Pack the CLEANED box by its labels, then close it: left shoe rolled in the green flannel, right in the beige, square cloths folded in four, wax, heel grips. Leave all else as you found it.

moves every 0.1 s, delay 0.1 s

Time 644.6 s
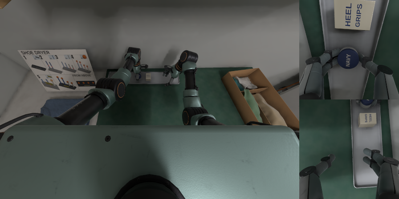C566 R531652360461592504499495600070t500456645i512543646m488543647e555615279 L477668379500600500501500400042t500529645i512471646m488469646e460590303 E500566

R494500505 L498486499
R493500507499500501500 L497485498500500498500
R491500508499500501500 L496484496500500498500
R488500510499500502500 L491484494500500498500
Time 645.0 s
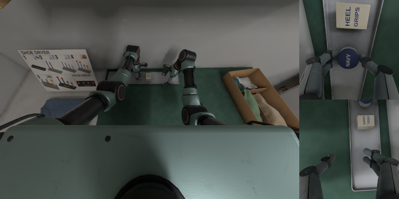C566 R528652362460592504499496600070t500456645i512543646m488543647e554613281 L477664379502600500501500400042t500529645i512471646m488469646e460593301 E500566

R484500511 L487484491
R481501513499500502500 L482485489500500499500
R479501514499500502500 L480486486
R478501515499500502500 L477487484
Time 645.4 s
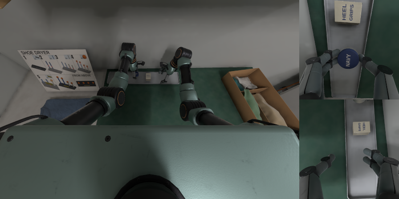C566 R522653367458591502499498600070t500456645i512543646m488543647e551609287 L472658376504600500501500400042t500529645i512471646m488469646e458599296 E500566

R477502515499500503500 L476488483
R478502513 L476490483
R478502512499500502500 L477492482
R478502510500500502500 L480494483
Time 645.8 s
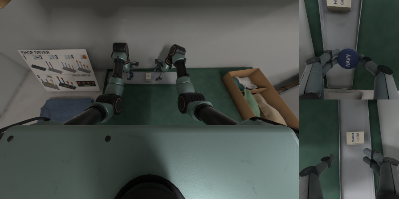C566 R513654374455589500499499600070t500456645i512543646m488543647e547603294 L462653370504600501501500400042t500529645i512471646m488470646e454606290 E500566

R480503509 L482496483
R482503506500500501500 L484497484499500501500
R484502505500500501500 L486498486
R489501504 L490498489500500501500
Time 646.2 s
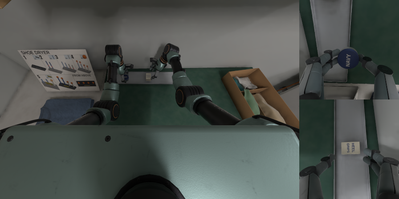C566 R505656378453588499499500600070t500456645i512543646m488543647e544596299 L455652363504600500501500400042t500529645i512471646m488470646e450610285 E500566

R493500502 L493499492
R496500500 L497499495
hold
hold
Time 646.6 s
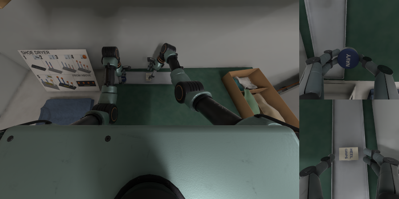C566 R501657379453588499499500600070t500456645i512543646m488543647e543593302 L451652360503600500501500400042t500529645i512471646m488470646e448612282 E500566

hold
R501498498500500501500
hold
L501498500
hold
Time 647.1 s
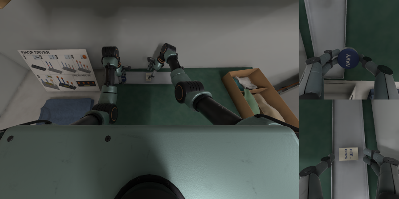C566 R501657379452588499499500600070t500456645i512543646m488543647e543593302 L451652360503600500501500400042t500529645i512471646m488470646e448612282 E500566

hold
hold
R499502498
R498505498
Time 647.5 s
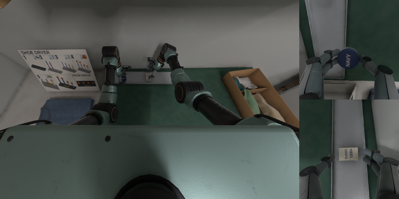C566 R501657379452588499499500600070t500456645i512543646m488543647e543593302 L452652360503600500501500400042t500529645i512471646m488470646e449612283 E500566

R497509497500501500500
R497511497
R498513497 L500499499
R498511498
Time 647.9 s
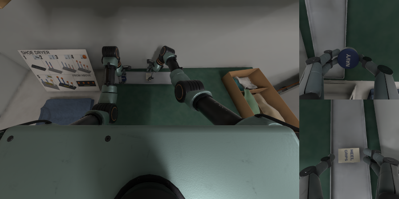C566 R500661379452588500500500600070t500456645i512543646m488543647e543592302 L452652360503600500501500400042t500529645i512471646m488470646e449612283 E500566

R499510498
R500509498
R501507497
R500504497
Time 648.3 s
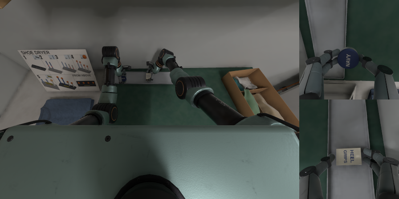C566 R499666379452588499500500600070t500456645i512543646m488543647e543589305 L452652360503600500501500400042t500529645i512471646m488470646e449612283 E500566

R500501497
hold
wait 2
Rt500505500i500496500m500496500
Rt500511500i500489500m500489500
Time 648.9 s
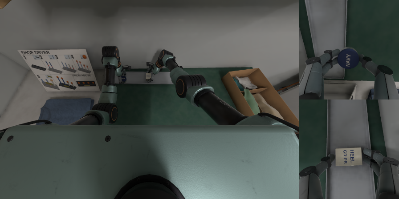C566 R499667379452588500500500600070t500456645i512543646m488543647e543587306 L452652360503600500501500400042t500529645i512471646m488470646e448612283 E500566

Rt500504500i500497500m500497500
Rt500508499i500493499m500493499
Rt500512498i500490499m500491499
Rt500513498m500490499
Rt500514498i500489499m500489499
Ri500488498
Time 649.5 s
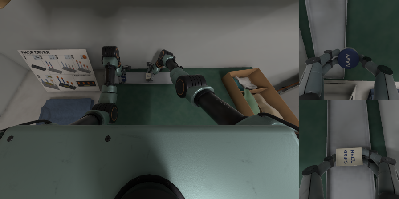C566 R499667379452588500500500600055t500464645i512536647m488536646e543587306 L452652360503600500501500400042t500529645i512471646m488470646e448612283 E500566

Rm500489498
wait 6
R501496498
R501494498
R501491498
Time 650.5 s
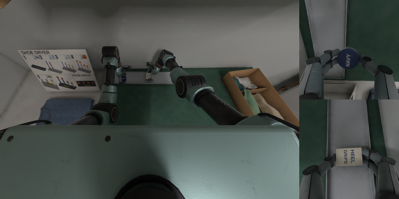C566 R499667379452588500500500600054t500464645i512536646m488536646e543588306 L452652360503600500501500400042t500529645i512471646m488470646e448612283 E500566

R501489497
R502486497
R503485496
R505485495
